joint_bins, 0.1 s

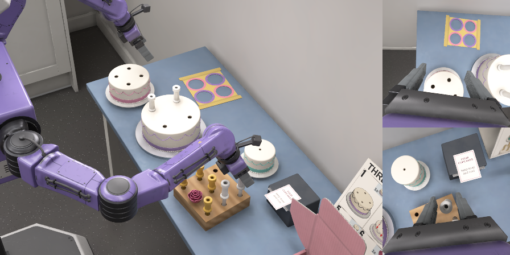R joints 88 62 89 83 57 74 6, 647 -407 130, 44 -3 -90, -6 -100 0, 46. L joints 148 -4 -4 101 33 -25 155, 609 238 183, 46 -7 -88, -15 -99 0, 94. Torso joints 665. Base. Camera -41 -1410 1474, 33 65 -69, 89 -45 1

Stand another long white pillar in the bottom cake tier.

128 128 128 128 128 128 128 126 128 128 128 128 128 128 128 255 128 128 128 128
